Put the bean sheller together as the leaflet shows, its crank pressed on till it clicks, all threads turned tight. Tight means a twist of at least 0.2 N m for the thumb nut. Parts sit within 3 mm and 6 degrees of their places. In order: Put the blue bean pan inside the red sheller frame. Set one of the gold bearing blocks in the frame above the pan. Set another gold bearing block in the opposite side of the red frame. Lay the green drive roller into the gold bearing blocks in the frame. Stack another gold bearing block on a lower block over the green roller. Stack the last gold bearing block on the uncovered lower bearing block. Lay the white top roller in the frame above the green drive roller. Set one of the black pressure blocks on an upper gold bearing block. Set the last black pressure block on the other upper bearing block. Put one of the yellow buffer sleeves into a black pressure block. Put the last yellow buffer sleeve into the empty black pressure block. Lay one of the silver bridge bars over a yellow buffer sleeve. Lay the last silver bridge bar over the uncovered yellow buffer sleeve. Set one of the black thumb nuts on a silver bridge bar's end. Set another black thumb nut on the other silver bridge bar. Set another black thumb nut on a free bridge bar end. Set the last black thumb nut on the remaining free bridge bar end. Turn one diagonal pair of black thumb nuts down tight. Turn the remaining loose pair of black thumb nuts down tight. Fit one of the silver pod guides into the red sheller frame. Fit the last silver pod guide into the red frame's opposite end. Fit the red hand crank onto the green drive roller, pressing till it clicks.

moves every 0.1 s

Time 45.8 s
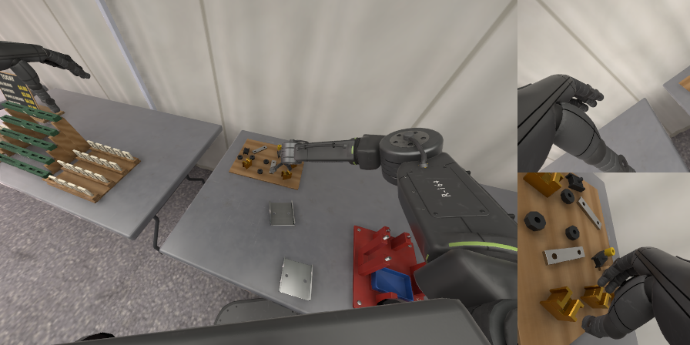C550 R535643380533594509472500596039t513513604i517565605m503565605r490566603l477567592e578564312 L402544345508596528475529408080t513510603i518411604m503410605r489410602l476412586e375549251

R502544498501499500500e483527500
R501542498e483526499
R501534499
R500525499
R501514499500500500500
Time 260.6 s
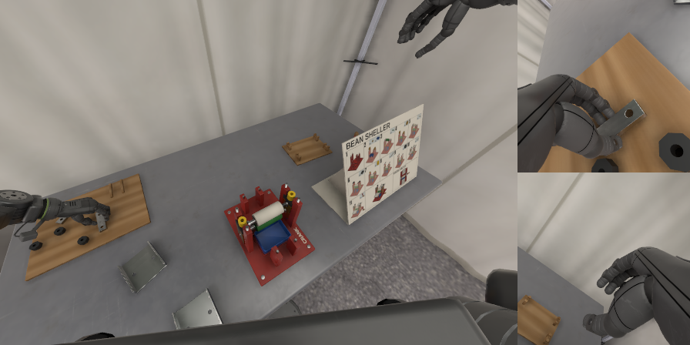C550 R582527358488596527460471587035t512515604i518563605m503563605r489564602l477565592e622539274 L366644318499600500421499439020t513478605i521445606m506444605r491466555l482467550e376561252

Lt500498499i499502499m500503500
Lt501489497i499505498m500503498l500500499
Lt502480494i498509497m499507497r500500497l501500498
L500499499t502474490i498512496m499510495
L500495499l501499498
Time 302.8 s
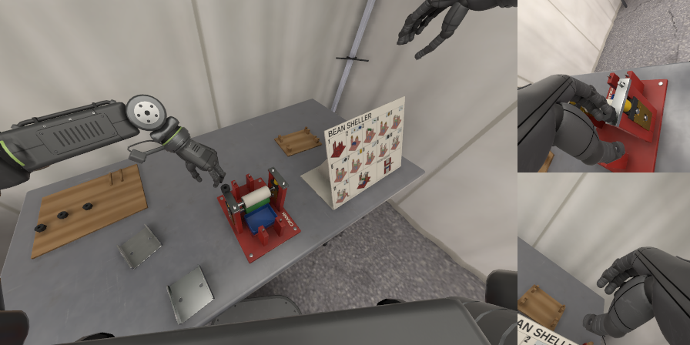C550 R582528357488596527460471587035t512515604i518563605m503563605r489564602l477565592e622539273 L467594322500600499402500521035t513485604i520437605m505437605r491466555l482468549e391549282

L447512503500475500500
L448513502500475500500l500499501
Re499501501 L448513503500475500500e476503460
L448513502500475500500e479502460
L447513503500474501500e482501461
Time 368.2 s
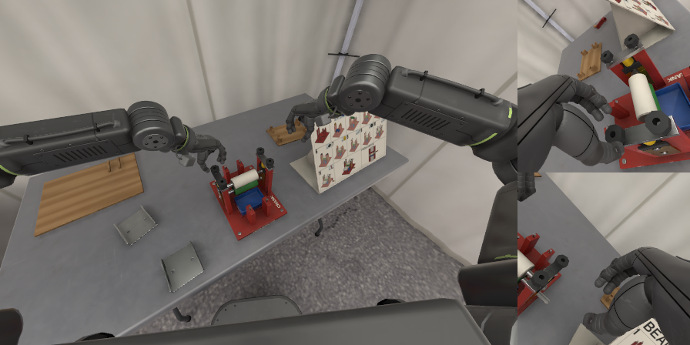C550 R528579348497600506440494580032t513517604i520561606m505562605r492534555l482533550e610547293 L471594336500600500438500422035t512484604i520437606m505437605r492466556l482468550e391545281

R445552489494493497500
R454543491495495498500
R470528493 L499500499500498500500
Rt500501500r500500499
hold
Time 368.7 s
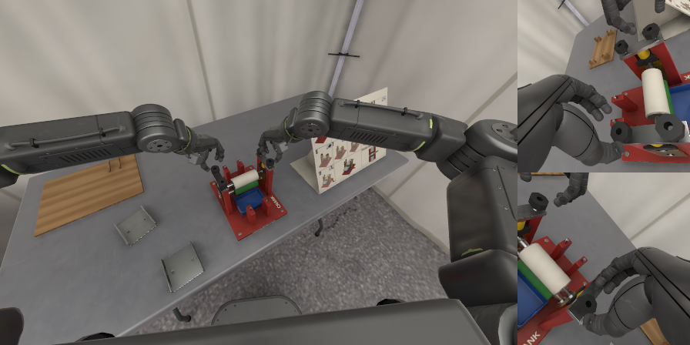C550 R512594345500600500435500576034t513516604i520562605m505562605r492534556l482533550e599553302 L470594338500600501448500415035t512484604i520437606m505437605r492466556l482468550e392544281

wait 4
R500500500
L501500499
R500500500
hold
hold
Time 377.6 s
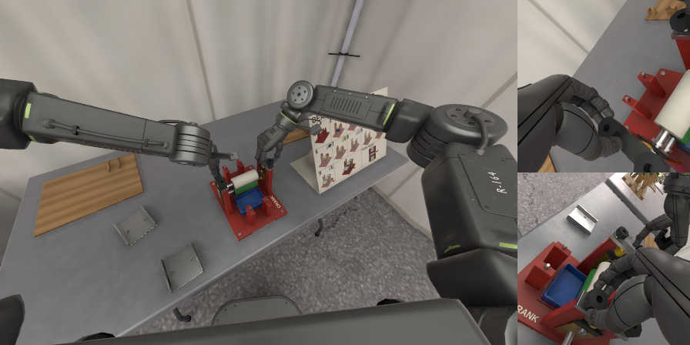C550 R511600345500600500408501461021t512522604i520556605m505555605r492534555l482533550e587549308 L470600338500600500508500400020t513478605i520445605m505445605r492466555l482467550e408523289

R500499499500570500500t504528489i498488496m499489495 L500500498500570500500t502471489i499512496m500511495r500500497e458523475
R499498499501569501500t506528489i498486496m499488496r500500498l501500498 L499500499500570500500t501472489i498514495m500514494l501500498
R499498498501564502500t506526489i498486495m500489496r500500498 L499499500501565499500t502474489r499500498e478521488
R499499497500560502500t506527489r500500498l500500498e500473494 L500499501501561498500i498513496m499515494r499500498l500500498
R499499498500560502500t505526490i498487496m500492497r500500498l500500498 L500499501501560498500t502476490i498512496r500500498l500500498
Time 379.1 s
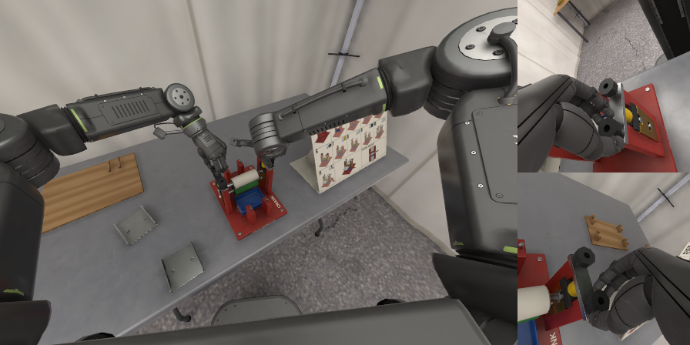C550 R512600346500600500532500595022t508521604i520557606m504555605r492534549l482533545e571522308 L470600338500600500420500560023t515480605i520444605m504444605r492466550l482467545e409545296

Rt502496500i500505500m500505500r500500501l500500501 Lt499504499i500495500m500495500r500500501
Rt503496500i500503500r500500502l500500502 Lt498503500m501497500r500500502l501501502
Rt504496500m501503500r499500502l500500503
Rt503499500m501502500r499501504 Li500499501r500500502l501501502
Rt501500500l500500502 Lt500499500m500499500r500500502
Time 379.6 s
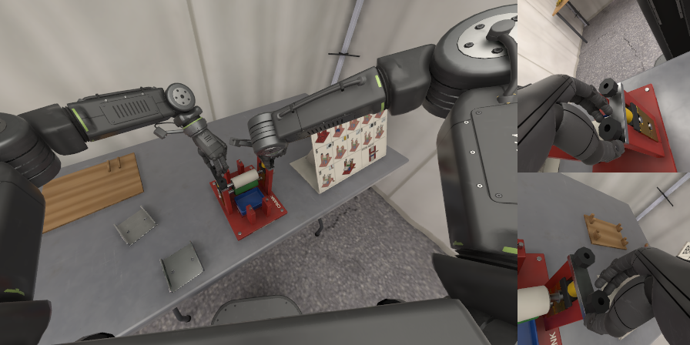C550 R512600346500600500532500595031t512517604i520561606m505560605r492534552l482533548e570521308 L470600338500600500420500560031t513483604i520439605m505440605r492466552l483468547e410545296

R501500498t500501500 Ll500500502
Rr500500502l500500501 Lt500499500r500500502
hold
Rl500500501 Lr500500502l500500501
hold
Rl501500501
Ll500499501
R500499499500488500500 L500499499500488500500e493496495
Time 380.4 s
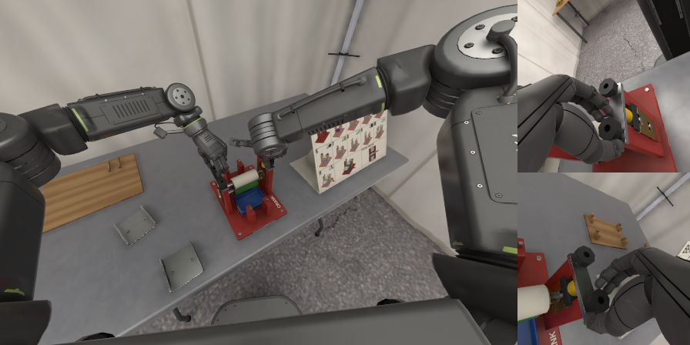C550 R512600345500600500532500595031t513517604i520561606m505561605r492534555l482533550e570521308 L470600338500600500420500560031t513482604i520439606m505439605r492466555l482468549e410545296

R500499499500468500500 L500500499500468500500
R500499499500448500500 L500499499500448500500e468486475
R501499498500436500500 L501499498500435500500
R501499498500432500500e551515485 L501498499501431499500
R501499498500431501500e545521487 L501498499501430499500e483459473
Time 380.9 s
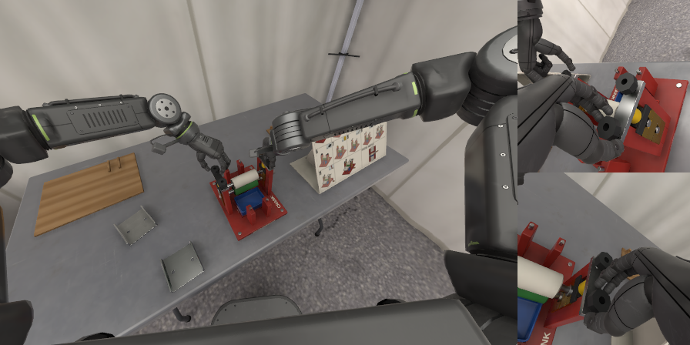C550 R511600345501600499470502595031t513517604i520561606m505561605r492534555l482533550e584523304 L470601338498600500400498501031t513482604i520439606m505439605r492466555l482467550e399539288

R501499499501436501500e534522491 L501498499501435498500
R501498500501445502500 L502498499501445498500
R500497501502453503500e516523499 L501498498501454498500e533435495
R500498501501459502500e514535502 L500498497500459499500e529454498
R500499500501454501500e509549506 L500499496499454499500e508493502
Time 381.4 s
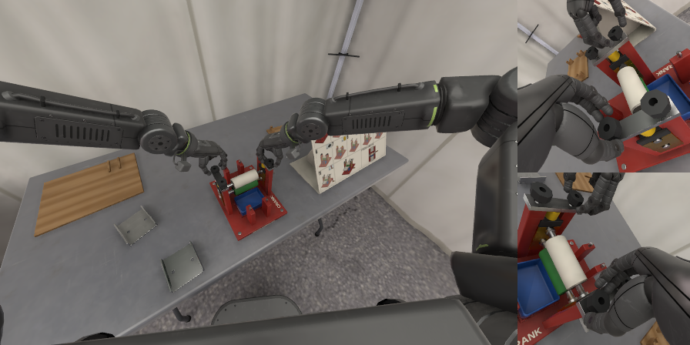C550 R511600345501600500413501549031t513517604i520561606m505561605r492534555l482533550e594532302 L470601338499600500427499431031t513482604i520439606m505439605r492466555l482467550e404517282

R501500499500445500500t500501500i500498500m500499500 L501499498500445499500i500503499e490528508
R500500499500436501500t500505500i500494500m500495500 L500498502502435499500t500496500i500506499m500504500e494537517
R499499499500431502500 L498497504503430499500i500506500m501500500
R498498498500443503500t500504500i500495500m500495500 L498496503503442499500t500496500
R499498497500464502500t500501500i500499500m500496500 L500497500502463500500t500496500i499499500
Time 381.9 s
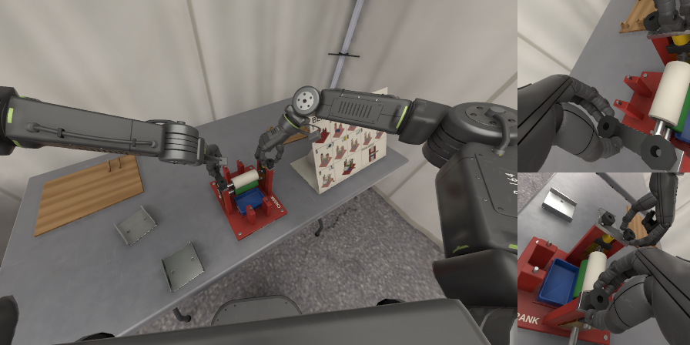C550 R512600345501600500404501471023t513521605i520556606m505557605r492534555l482533550e590548307 L470601338500600499500499400025t513479604i521444606m505439605r492466555l482467550e406525288

R500499498500498501500t500508498i500495499m500497499l500500499 L501498499501498500500t500499500
R499499498500530499500t501519494i499490497m500493497r500500497l500500498e517490491 L500499499500530500500t501493498i499505498m499504499l500500499e483502487
R499499499500554499500t501521493i499489496m500492496 L500500499500554500500t502483495i499511498m499509498r500500498l500500498e468509478
R499499499501565500500t502520493l500500498 L499500498500566500500t503474490i498515496m499513496
R499498499501566501500t503522492i498490496m499491496r500500498l501500498 L499500498501568499500t502474489i498515495m500511496r500500497l501500498e476509482
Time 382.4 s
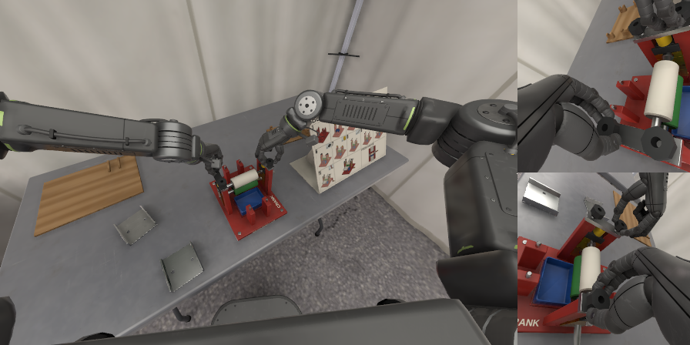C550 R511600345502600500400502504019t512523604i521553605m506555605r492534553l482533548e594544305 L470601338499600498468498405018t514475603i520446605m505443604r492466554l482467549e400526285

R499498499501562502500t503525491i497488496m499489495r500500498 L499499500501564499500t501475490i498515495m500512496l501500498e483515490
R500499499500559502500t503526490i497487496m499488495r500500498l501500498e500476495 L499499502501561498500i498516494r500500498
R500499499500560501500t503525490m499489495r500500498l500500498 L500499502501562498500r500500498l500500498
R500499500500564501500r500500498 L500499501501565498500r500500498l500500498
R499498501501568501500t504521492i498488495r500500498l500500498 L500499500500568497500t499476490i497513495m500510496r500500498
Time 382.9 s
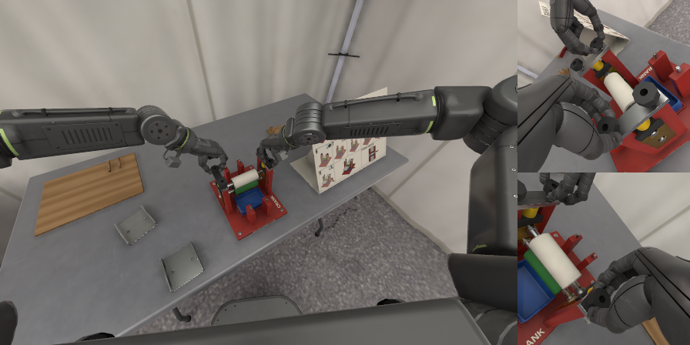C550 R512601345502600499430502571018t512524604i520554605m505556605r492534550l482533545e594535303 L470601338497600499411497455017t515475604i521447605m505444604r492467551l483467546e395537284

R499499501501570501500t504520493i498488496m500489496r500501498e459489519 L501499500500571497500t498478492i497512496m500508497r499500498l500500498e525534527
R500499500501571500500t504519493l500501499e441472518 L501499500499572497500t497480492r499499498
R500499500501567499500t502514496i499492498m500493498r500500499e431457512 L502499499499568497500t498486495i499508497m500505498r500500499e542508535
R501498499502549499500t501504499i500498499m500498499r500499500l500500501e442461506 L502499499499549498500t499496499i500503500m500502500r500500501l500500501
R501498499502524499500t500499500i500501500m500501500r500499501 L502498499500524499500t501500500i501500500m500499500r501500501e520494513
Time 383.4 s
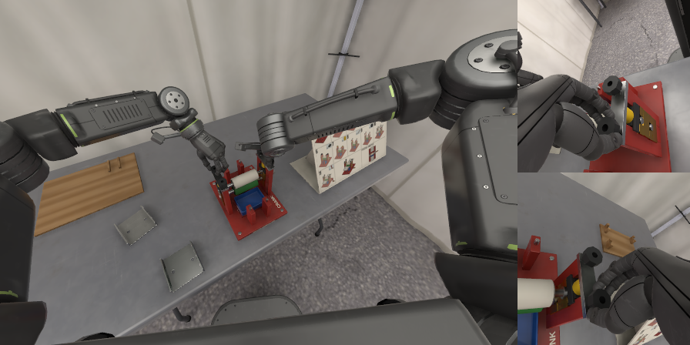C550 R512601345500600499521501598019t511523604i520554605m505555605r492534548l482534544e575525308 L470601338500600499414500551018t515476604i520447605m505444604r492467549l482467544e407545294

R501498499501489499500t501499500i500502500e500487495 L502498499500489500500t500501500i500498500m500498500e496490496
R501499499500461499500t501499500i500502500m500502500 L502499499501460500500t499501500i500498500m500497500
R501499499500442500500t501498500i500503500m500502500 L502499499500440500500t499501500i500497500m500497500e467482472
R501499498500433500500t500497500i500504500m500504500e551513485 L501499499501432499500t499503500i500496500m500497500
R502499498500431500500m500502500e548519486 L501499500500431499500i500496500m500499500
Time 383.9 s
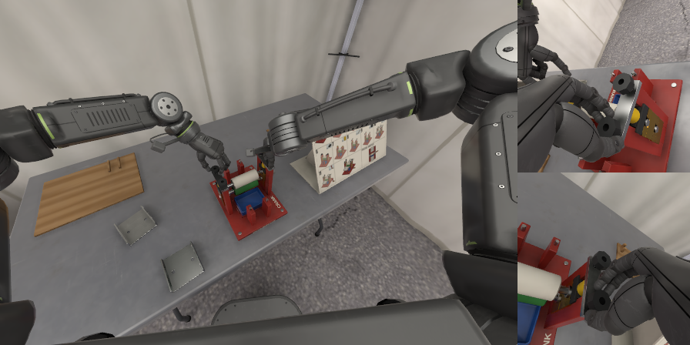C550 R511601345501600499487501599025t513520604i520557605m505558605r492534549l482534545e583523305 L470601338499600500402499518024t515479604i520444605m505441604r493466550l482467545e400540288

R502499498500433500500i500503500r500500501 L501498500501433499500m500501500r500500501
R501499500501442501500r500500502l500499502 L502498499501442498500t499502500i500498500m500500501r499500503l500500501e514438487
R500498501501452502500m500501500r500501504e516517497 L502498499501452498500m500499501l500500503
R500498502501460502500l501499502 L500498498500460498500t498501500r499500503e539439497
R500498501501463502500r500500503l500500501e514539504 L499498497499463499500r500500503e525465498
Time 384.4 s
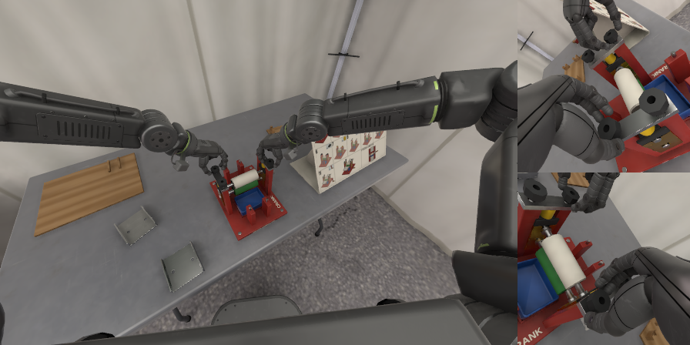C550 R511600345502600500416501554030t513518604i520561605m505560605r492534553l482532547e593529302 L470601338499600500423500436030t514482604i520440605m505440605r492466553l482467547e405516283

R500499500500456501500l500500501 L500499497499456500500r500500502l500500501e498506502
R500500499500445501500t500502500i500498500m500499500r500500502l500500503 L500499499501444500500t499498500i499502500m500502500r500500502l500500502e484537510
R499500498500435501500t500504500i500496500m500496500 L499498502502434499500t500496500i499505500m500505500
R499499498500432502500t500504500i500496500 L498496504504431499500t500496500i500505500m501500500
R499499497500447502500t500504500i500496500m500496500 L499497502503446499500t500496500i500503500
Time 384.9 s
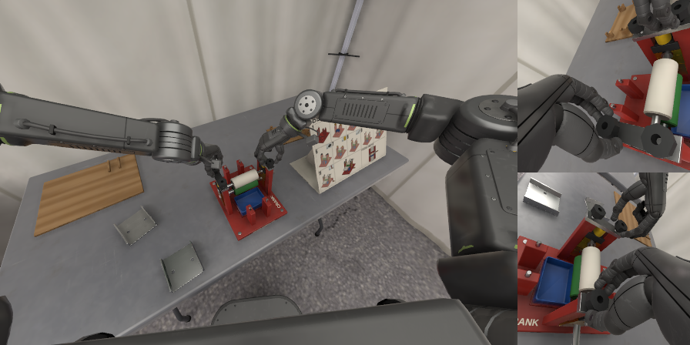C550 R512601345502600500401502484025t513520604i520557605m505558605r492534555l482532550e592545306 L470601338500600498486498401024t513479604i520443606m505441605r492466555l482467550e405522286

R500498497500470502500t500499500i500496500m500496500 L500498500502469500500t500497500i500499500m500498500
R500499498500505501500t500506499i500498500m500498500 L501499499501505500500i500503499m500503499
R499500499500535499500t501517495i499493498m500494498r500500498l500501498 L500499499500536500500t502486496i499508498m499509497r500500498l501500499
R500500500500557499500t502521493i499492497m500493496l501500498e527477483 L500500498500557500500t503477492i498513496m499513496l501500498e464516478
R499499499501566500500m500492496r500500497 L499500498500567500500t503473489i498514496m499513496r500500497e464521478
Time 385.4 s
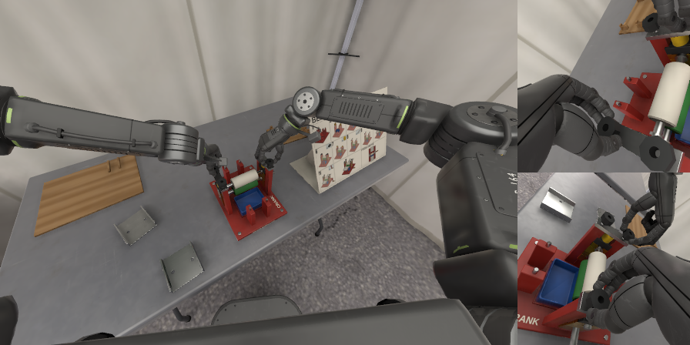C550 R512601345502600500401502489019t512523604i520555605m505555605r492534554l482533549e592546306 L470601338500600499482499402019t513476604i520446605m505444604r492466554l482467549e403525286

R499499499501565501500t503521493i498490497m500491496l501500498 L499499499500567499500l500500498
R499498498500561502500t502523491i498488496m500490496r499500498e502461490 L499499500501563499500t502475490i498515495m500513495r500500498l500500498e481524491
R499499498500559502500t502525490i498487496m500489496r499500498l500500498e496477497 L500499501501561498500t501476490i498516494m500514494r500500498
R499499499500562501500t503527489i498485495m500487495r500500498l500500498 L500499501501562498500r500500498l501500498
R499499500501565501500i497485495r500500498 L500499500501566498500t501478492i498513496m500511496r500500498
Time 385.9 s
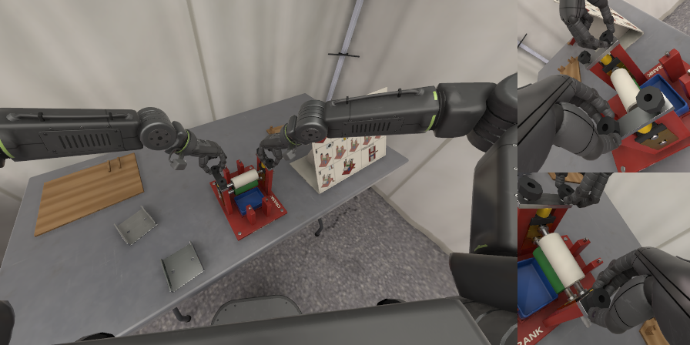C550 R512601345502600499427502568018t511525603i521554605m505556604r492534551l482533546e594533302 L470601338498600499413497450017t514476604i520446605m504445604r492467551l482467546e395535283

R499498500501569501500t506526490m499485494r500500498l500500498e471496515 L500499500500570497500t500479492i498512496m500510496r500500498l500500498
R499498500502570501500e457489518 L501499500500572497500t499480493i498511497m500509497r500500498
R500499500501571500500t506524491i497487496m500487495r500501498l500501499e440473517 L501499499499572497500t499482493m500508497r500499498l500500498e539521535
R500499500501564499500t503515496i498492498m501492498r500500499e434463511 L502499499499564497500t499489496i499507498m500505498r500500499l500500499e542506533
R500498499501545499500t500503500i500499500m501499500r500500501l500500501e446466505 L502499499499545498500t500498500i500501500m500501500r500500501l500500501
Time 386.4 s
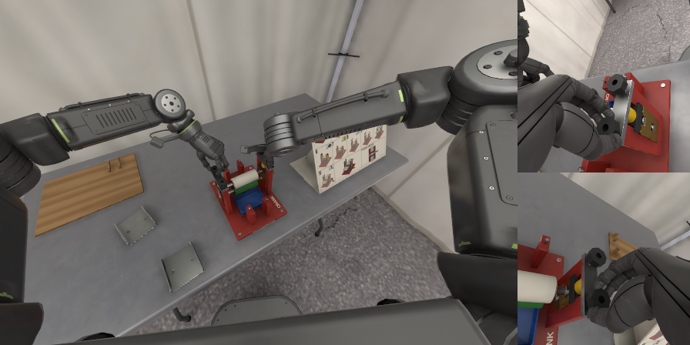C550 R512601345500600499502501600018t512524604i520554605m505555604r492534548l482533544e578527308 L470601338498600500406499533018t514476604i520446605m505445604r492466548l482467544e404546293

R500498499501525499500t499500500i500501500m500501500 L502499499500525499500t501500500i500499500m500499500e522493514
R501499499t500500499i501502500m500502500 Lt501500500i500498500m500498500
R501499499500504499500t501499499i500502499m500502499 L502499499500504500500t500500499i500497500m500497500
Rt501498499i500503499m500502499 Lt499501500i500497500m500497500
Rt501497500i500504500m500503500 Lt498503500i500495500m500496501r500500502l500500501
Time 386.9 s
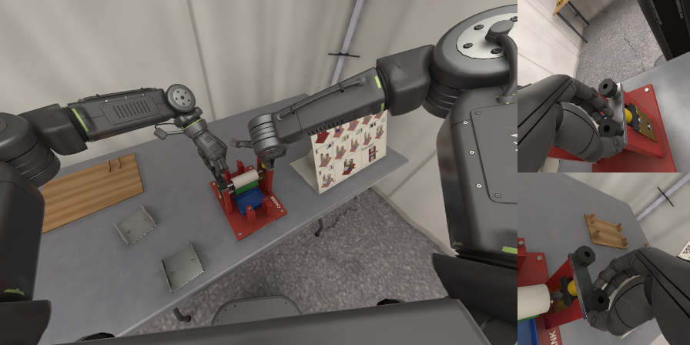C550 R512600345500600500532500595024t510521604i521557604m505558604r492534550l482533545e570521308 L470601338500600499420500560025t515480604i520443605m505442604r492467550l482467545e410545296

Rt501497500i500503500m500501500 Lt497503500i500496500
Rt501497500m500501500r500500502l500500501 Lt497503500l500500501
Rt501498500i499501500m500501500r500500503l501499502 Lt499501500m501499500r500500502l500500501
R501500499500492500500t501499501i499501501r500500504e505498498 L500499499501492500500l500500501
R500500499500472500500m500501501r500500504l500500501 L500499499501471500500r500500502l500500501
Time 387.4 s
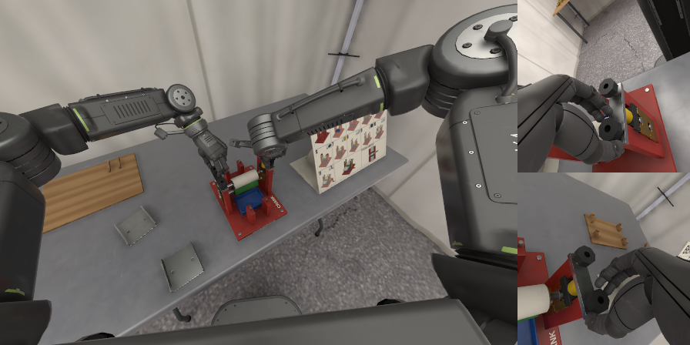C550 R512601345501600500531500595030t512517604i520561605m505560605r492534552l482532547e570521308 L470601338500600499419500559031t513483604i520439605m505439605r492467553l482467547e410545296

R500500499500451500500t501500501r500500502l500500501e538501489 L500499499501450500500r500500502l500500501e468490476
R500499498500437501500r500500502l500500501e553513487 L500499499500435500500r500500502l501500503
R501498497500432501500e553519486 L500498499500430499500
R502499498500432501500l500500501e549524487 L501498499500429499500
R502499499501435501500l500500501 L502499499501433498500
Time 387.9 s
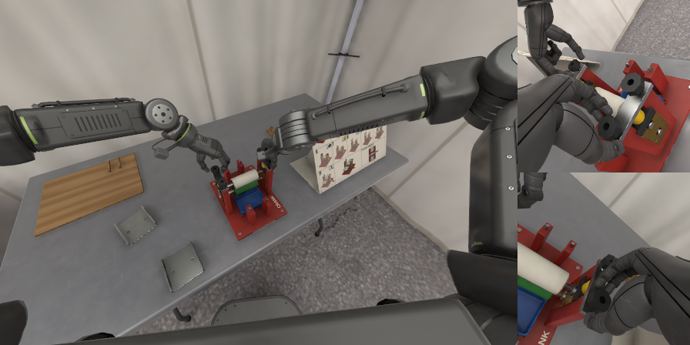C550 R512601345502600498456502590031t512517605i520561606m505561605r492534555l482532548e587525304 L470601338498600500401498483031t513483604i520439605m506439605r492467555l482467550e398536286

R501499500501443502500l500500501 L502498499501442498500e519433488
R500497501502452502500l500500501e516522498 L501498498501451498500e532434494
R499497501501459502500e515535502 L500497497500458498500e528453498
R499498501501458502500 L500499497499457499500e508490501
R500500500500449501500l500501501 L501499498500448499500e490525507
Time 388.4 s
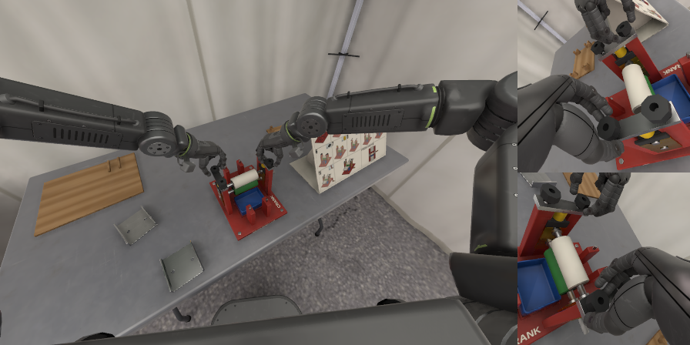C550 R511600345501600500409501542031t512517605i520561606m505561605r492534556l482532549e595535302 L470601338499600499435499424031t513483604i520439605m506439605r492467555l483467550e405516282

R500500499500438501500t500505500i500495500m500495500 L500499501501437500500t500496500i500505500m500504500e492542517
R499499498500431501500t500506500i500494500 L498497503503429500500t500495500m500505500
R499498497500436502500i500494500m500495500 L498496503503434500500i500505500
R499498497500455502500t500503499i500498499m500499499 L500497501503453500500t500496500i500501500m500499500
R499499498500483502500t501513496i499495498m500495498r500500499l501500499 L500498499502483500500t500496500m500498500
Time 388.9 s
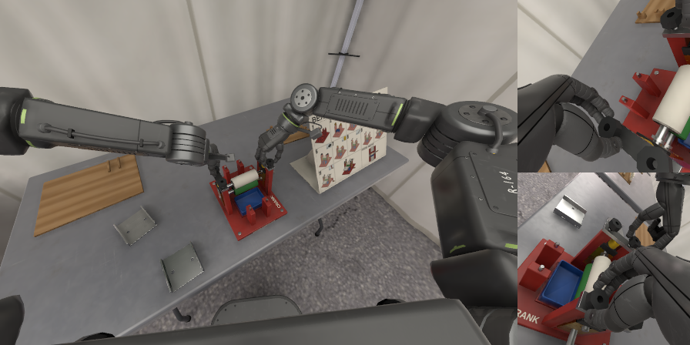C550 R512600345501600500405501468022t513521605i520556606m505556605r492534556l482533550e588548308 L470600338500600499507499400023t513479604i520444606m506443605r492467555l483467550e407526290

R499500498500518500500t502523492i499490497m500491496r500500497l501500498 L500499498501518500500t501491498i499505499m500504499e488502492
R499499499500545499500t502527490i498488496m500489495 L500500498500547500500t503480494i499510497m499511497r500500498l500500498
R499499499500562499500t503528489i498487496m500489495l500500498e529473482 L499500498499564500500t504474490i498514496m499514495e470501475
R499499499501567500500r500500498l500500498 L499500498499569500500t503473489i498514495m499513495r500500497
R499498499501563502500r500500498 L500499499500565499500i498515495l500500498
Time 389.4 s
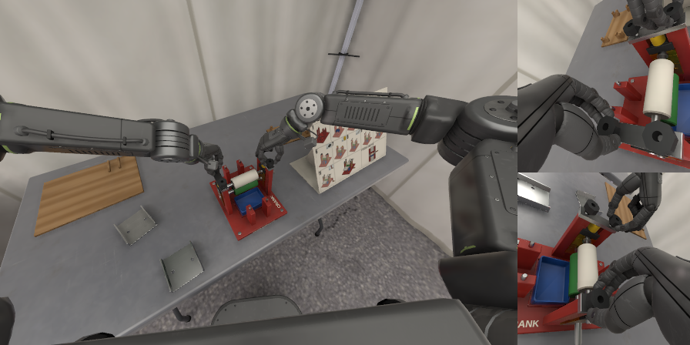C550 R512601346502600500401502513018t512523604i520554605m506554604r492534553l482533547e595542304 L470601338499600498462498408018t512475604i520444605m505444605r492467553l482467548e400527284

R499499498501558502500m499490496r500500498l501500498e502467492 L500499500501560498500r500500498e485518493
R500499498500557502500t504525490i498489496m499491496r500500498e496481498 L500499501501559498500t503476490r500500498l500500498e485541500
R499499498500561501500t504524491r500500498l500500498 L500499501501562498500t503477491i498514495m501512495r500500498l500500498
R499499499500566501500t505521493i499490497m500492497r500500498 L500499499500567498500t502479492i498512496m501509496r500500498
R499499500501569501500t505520493r500500498l500500498e466495517 L501499498500571498500t500481493i498510496m500507497r500500498l500499498
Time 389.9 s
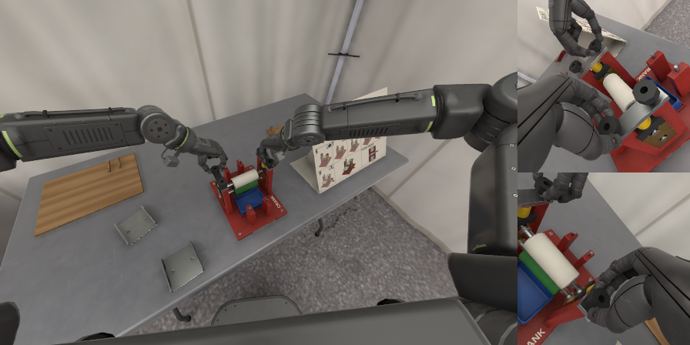C550 R512601345501600499442502581018t511524604i519555605m505555604r492534550l482533545e593534303 L470601338498600499406498467018t514476604i520445605m505445605r492467550l482467545e395539284

R499499500501571501500t505521492m500490496r500501498l500501499e453486519 L501499498500574498500t499483494i499510497m500506498e530529532
R499499499501572500500l500501499e436469517 L501499498499575498500t499484495r499499499e542515536
R500498499501561499500t502511497i499494498m500495498e435463511 L501499498499563498500t499491498i499505499m500503499e543501533
R500498500501541498500t501500500i499500500m500500501r500499501l500499501e449469505 L502499498499542498500t501500500i499500500m500501500r500500501l500501501
R500498500501510498500t500499500i500501500m500501500r500499501l500499501 L501499498500510499500t501500500i499498500m500499500e511492507
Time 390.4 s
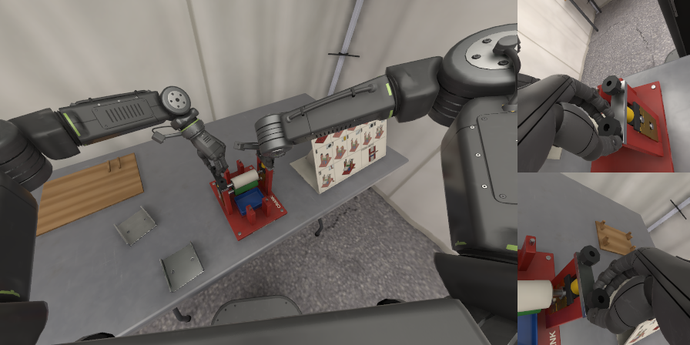C550 R512601345499600499524501597020t511523604i520555605m505555604r492534548l482534544e574524308 L470601338500600500416500554020t513478604i520445605m505445605r492466549l482466544e408545295

R500499499501477499500t501499500i500502500m500502500e511492493 L501499499500475501500t501501500i500498500m500498500
R500499499500451500500t501499500i500503500m500502500 L501499499500449501500t500501500i500497500m500497500
R500499498500436500500t501499500i500504500m500503500 L500499499500434501500t500501500i500497500m500497500e466477469
R501499498500432500500t501497500m500504500e551518486 L501499498500430499500t500503499i500496500m500497500
R501499498500432500500t500498500m500502500 L501498499500430499500r500500501l500500501
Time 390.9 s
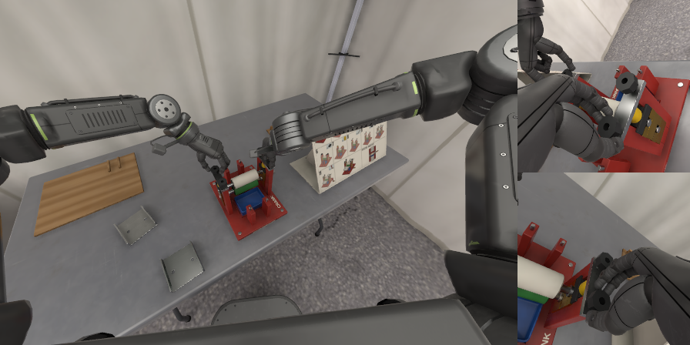C550 R511600345501600499469501595027t512520604i520559605m505559605r492533549l482533544e584523304 L470601338498600500400498499027t514481604i520441605m505441605r492467550l482467545e399538287

R502499499500437501500t500497500r500500502l500500501 L502498499501435498500t499502500m500498500r500500503e506440482
R501499500501447502500t500499500i500501500r500499502 L502498499501446498500l500500501
R500498501502458502500m500501500r499501504l500500503e515520499 L501498498501457498500l500500501e539432496
R500498501501465502500t501500500r499501503e515533502 L499498497500464499500r500500502l500500501e534451498
R500499500501467501500r500500502l500500503e514542505 L499498497499466499500l500500501e514481499
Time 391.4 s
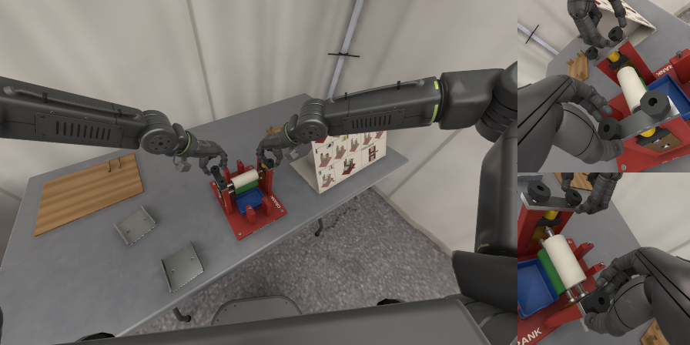C550 R511600345501600500415501552030t512518604i520561605m505561605r492534552l482533547e593530302 L470601338499600500427500432031t513483604i520439605m505439605r492467553l482467546e407514283

R501500500500458501500r500500502 L501500498499458499500r500500502l500500501e489519504
R500500499500446500500t500501500i500499500m500499500r500500503l501500503 L501499500501445499500t500498500i500501500m500501500r500499502l501500503e481544512
R499499499500436501500t500505500i500496500m500496500 L499498502502433500500t500495500i500505500m500504500
R499499498500432501500 L498496503503429500500m500499500
R499498498499445502500i500496500m500496500 L499496501503443500500t500495500i500505500m500499500
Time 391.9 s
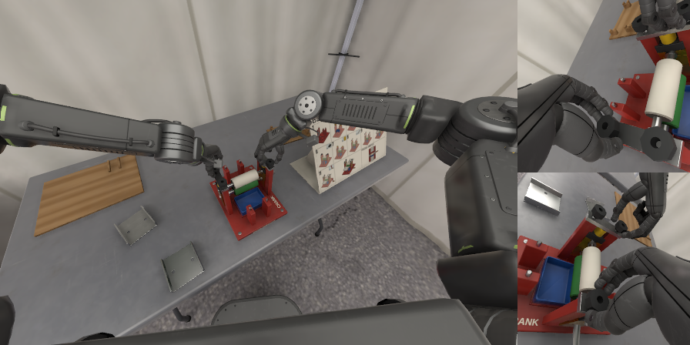C550 R512601345502600501401502484025t513521604i520558605m505558605r492534556l482533550e592546306 L470601338500600498491498400024t513479604i520443605m505441605r492466555l482467549e406523287

R500499497500466502500t500499500i500496500m500496500 Lt500498500i500502500m500499500
R499499498500501501500t500502499i499500500m500500501 L500499499501501500500t501491498i500504499m500506499
R499500499501533500500t500512497i499496499m500497499r500500498l500500498e520489489 L499500499500534500500t502481494i499508497m500511497r499500497l500500498
R500500499500556499500t501518495i499495498m500495497 L499500498499557500500t503480493i499509497m500510497e463513476
R500499499500566500500t501514497m500495498r500500497 L499500498500569500500t502478492i499509497m500509497
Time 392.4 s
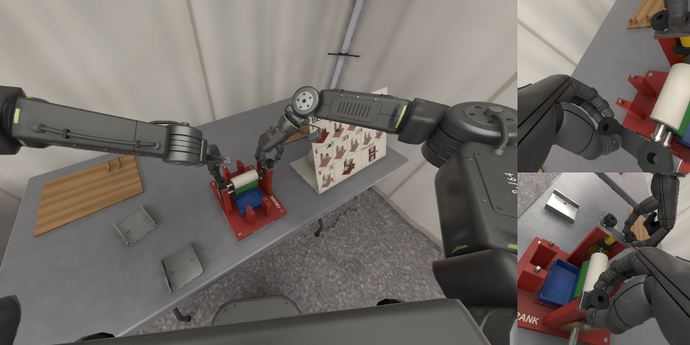C550 R512601345501600501401501485020t512523604i519555605m505556605r492534554l482533549e591546306 L470601338500600499490499400018t514476604i520446605m505444604r492466553l482467548e404525287

R499498499500566501500t502515496i499494498m500494498l501500498 L499500498500569499500t501477491i498510497m500510496r500500498l500500498
R499498499501561502500t503517495i499492498m499492497r500500498 L499499500501565499500t501476490i498512496m499512495r500500498e481513488
R499499498500558502500t503521492i499490497m499490496r500500498l501500498e498472495 L500499501501560498500r500500498l501500498
R499499498500558501500t503524491i499488497m499489496r500500498l500500498 L500499501501560498500r500500498l501499498
R499499499500560501500t503525490i498487496m500488495r500500498l500500498 L501499501501562498500r500500498
